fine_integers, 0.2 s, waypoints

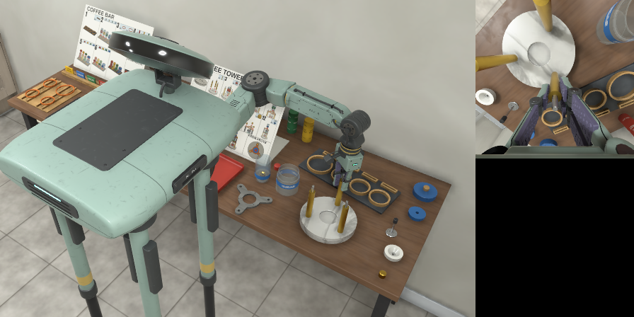R 556 -366 132, 0 0 -100, 61 79 0, 19. Base. Camera -608 -697 1253, 63 40 -66, 55 -83 2
55566,-36552,13200,10152,29698,33,1853,0,0,0

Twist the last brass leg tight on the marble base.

55563,-36392,13203,17536,26122,64,1249,1,6,2
